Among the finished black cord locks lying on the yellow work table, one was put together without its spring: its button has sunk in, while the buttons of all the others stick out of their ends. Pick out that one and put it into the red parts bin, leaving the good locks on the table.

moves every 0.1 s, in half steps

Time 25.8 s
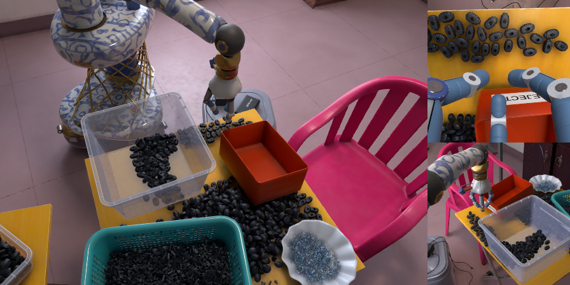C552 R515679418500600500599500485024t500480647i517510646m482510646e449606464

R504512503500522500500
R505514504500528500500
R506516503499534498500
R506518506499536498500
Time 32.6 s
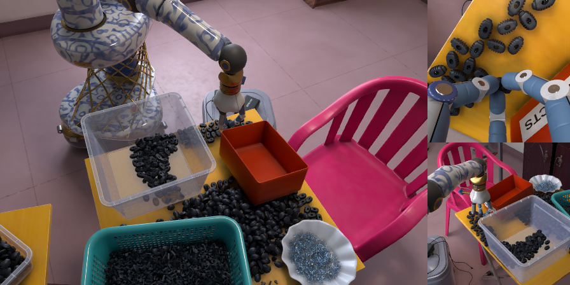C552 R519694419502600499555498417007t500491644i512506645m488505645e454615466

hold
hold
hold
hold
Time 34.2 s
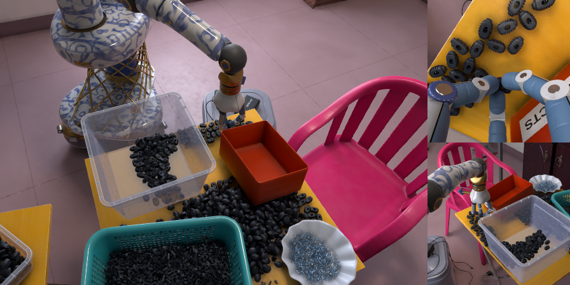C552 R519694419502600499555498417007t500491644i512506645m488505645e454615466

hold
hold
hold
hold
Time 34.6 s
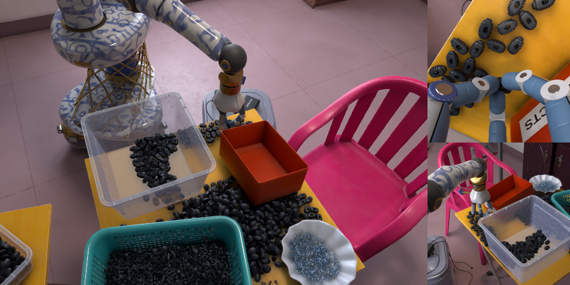C552 R519694419502600499555498417007t500491644i512506645m488505645e454615466

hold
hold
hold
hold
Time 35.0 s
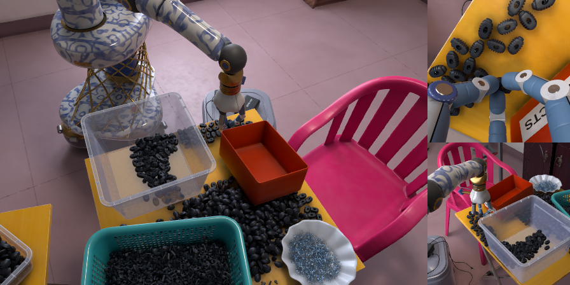C552 R519694419502600499555498417007t500491644i512506645m488505645e454615466

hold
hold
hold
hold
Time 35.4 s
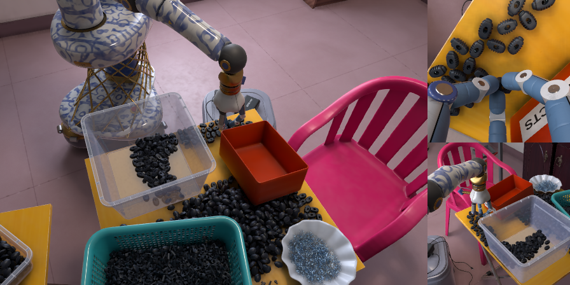C552 R519694419502600499555498417007t500491644i512506645m488505645e454615466

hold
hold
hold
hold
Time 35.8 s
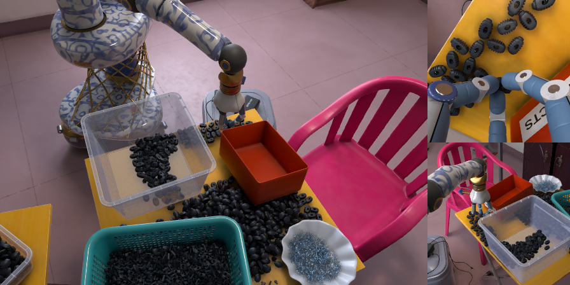C552 R519694419502600499555498417007t500491644i512506645m488505645e454615466

R499492498499504498500
R499482498498508496500
R499466498497514495500
R502454499494520494500
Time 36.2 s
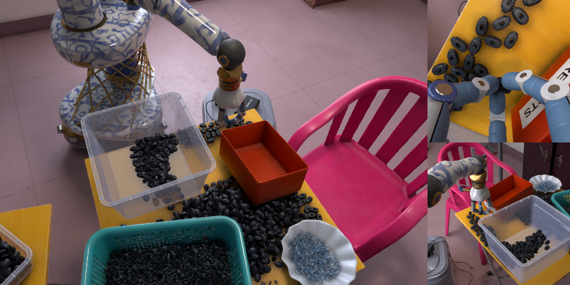C552 R519689418504600496549495413007t500491644i512506645m488505645e452610466

R503442496492528490500
R505438493492532486500
R508446482493534483500
R515464473493532483500
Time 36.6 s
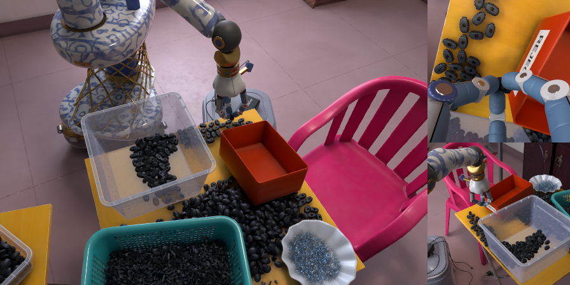C552 R521678416513599489527486405007t500491644i512506645m488505645e449597468

R520478466494532481500
R524484464493530479500
R524488461493530479500
R526490460493530479500
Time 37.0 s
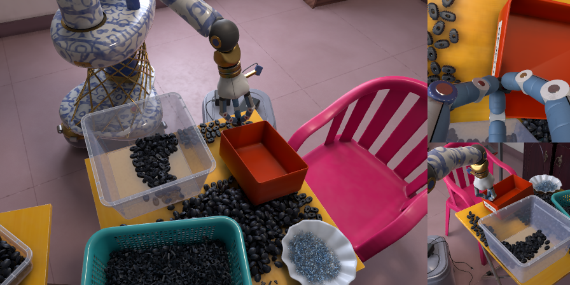C552 R527674408524595481502480402007t500491644i512506645m488505645e448597468

R524490461493530479500
R524490461493532479500
R526494460495530478500
R527500462495530478500
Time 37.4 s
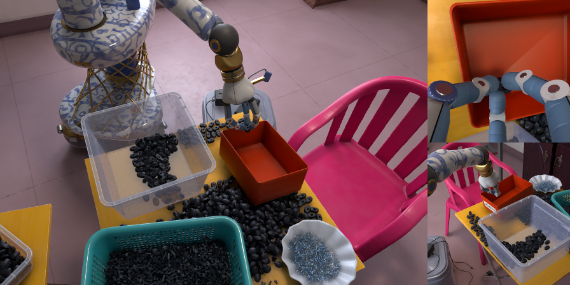C552 R532673399533590471477478405007t500491644i512506645m488505645e449599467

R527512462495530475500
R527522462497528474500
R527532462499528473500
R527534462499528473500
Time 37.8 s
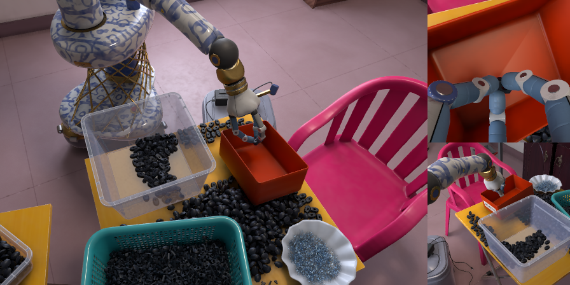C552 R538677391541583462454483413007t500491644i512506645m488505645e451606466

R526534465500526475500
R524534469499524478500
R519540476498518480500
R514546483497512486500
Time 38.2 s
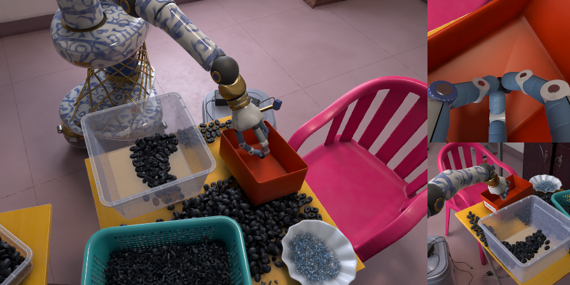C552 R543685385547576456440491421006t500491644i512506645m488505645e453618465

R508550489497506490500
R506550494497502495500
R503540496496500497500
R502528499
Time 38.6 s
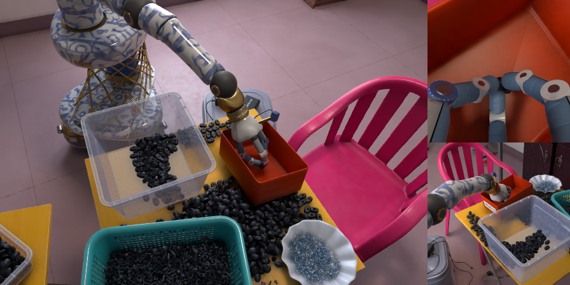C552 R544694384549574453438492422006t500491644i512506645m488505645e454628465

R500514500
R500504500499500498500
R500500500
hold
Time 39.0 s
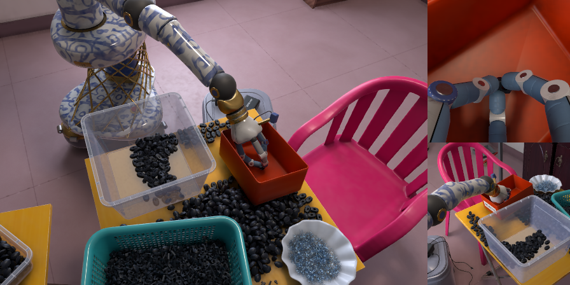C552 R544695384549573453438492422006t500491644i512506645m488505645e454628465

hold
hold
hold
hold
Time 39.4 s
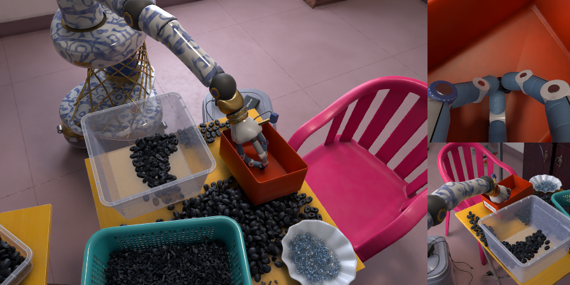C552 R544695384549573453438492422006t500491644i512506645m488505645e454629465

hold
hold
hold
Rt500501500i493497497m507498497
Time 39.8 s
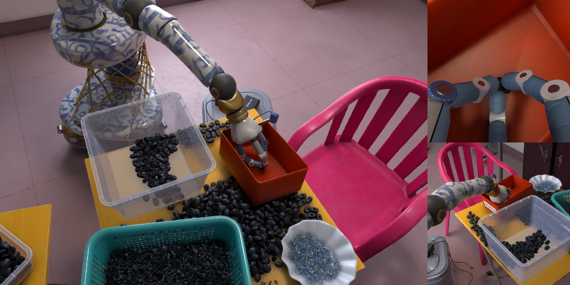C552 R544695384549573453438492422006t500491644i512506645m488505645e454629465

R500498500t500495501i499500499m501501499
Rt500490502i504504501m496504501
Rt500490502i506505501m494505502
Rm494505502
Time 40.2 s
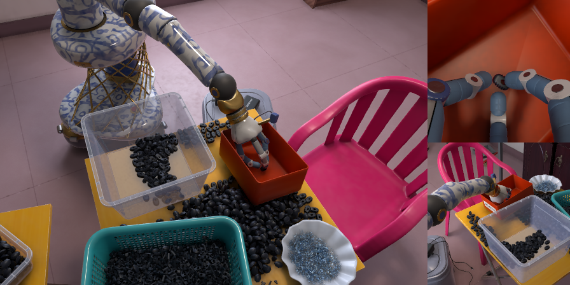C552 R544695384549573453438492422019t500482646i515509646m485508646e454629465

hold
hold
R500498500m497502501
R498490501
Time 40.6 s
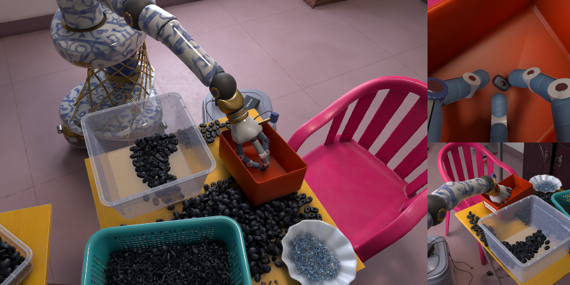C552 R544695384549573453438492422023t500480646i518510646m484510646e454628465

R498480501501500502500m496502501
R497458504502500504500m499500500
R496438509506500506500
R486424528508502514500m501499500
